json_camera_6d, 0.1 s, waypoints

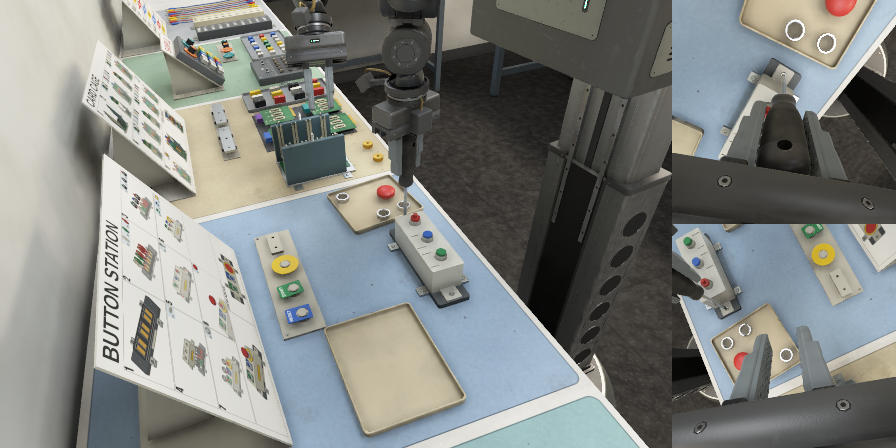R -28 -227 897, 10 99 8, -100 10 0, 24. L 123 -108 850, 8 78 62, 81 -42 42, 33. Base. Camera 617, -8 -78 -62
{"right": {"position": [-0.028, -0.227, 0.897], "rotation": [0.009, 0.084, -0.996, -0.995, 0.098, -0.001], "gripper": 0.024}, "left": {"position": [0.123, -0.108, 0.850], "rotation": [-0.585, -0.471, 0.660, 0.807, -0.416, 0.419], "gripper": 0.033}, "base": [0.000, 0.000, 0.000]}

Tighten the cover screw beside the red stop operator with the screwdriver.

{"right": {"position": [-0.027, -0.226, 0.897], "rotation": [0.010, 0.081, -0.997, -0.995, 0.096, -0.002], "gripper": 0.024}, "left": {"position": [0.125, -0.106, 0.852], "rotation": [-0.139, -0.610, 0.780, 0.987, -0.147, 0.061], "gripper": 0.000}, "base": [0.000, 0.000, 0.000]}
